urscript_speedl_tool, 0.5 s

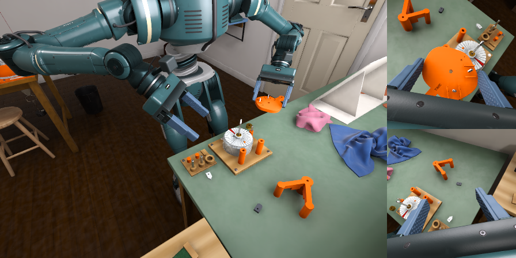R 1 287 354, 73 64 -22, -30 1 -96, 81. L 259 385 590, -31 74 -60, -88 1 48, 93. Base. Camera 570, -2 65 76, 100 3 0

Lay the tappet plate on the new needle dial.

speedl(in_tool([0.000, 0.000, 0.000, 0.00, 0.00, 0.00]), a=5) # right
rq_move(67) # right
speedl(in_tool([0.026, 0.079, 0.030, 0.00, 0.00, 0.00]), a=5) # left
rq_move(63) # left
set_base([0.000, 0.000, 0.000])
